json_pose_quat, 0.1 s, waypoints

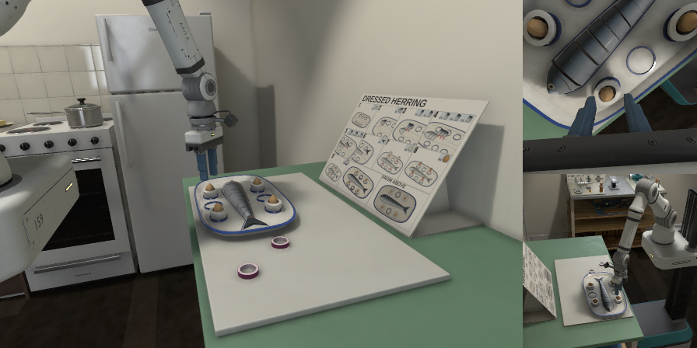R 446 320 86, 1 1 -100, -64 -77 -1, 37. Camera 350 -506 327, 27 92 -29, 95 -29 -4
{"arm": {"position": [0.446, 0.320, 0.086], "rotation": [0.004, -0.939, 0.343, -0.004], "gripper": 0.037}}

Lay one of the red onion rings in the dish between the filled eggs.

{"arm": {"position": [0.448, 0.177, 0.102], "rotation": [0.005, -0.939, 0.343, -0.003], "gripper": 0.049}}
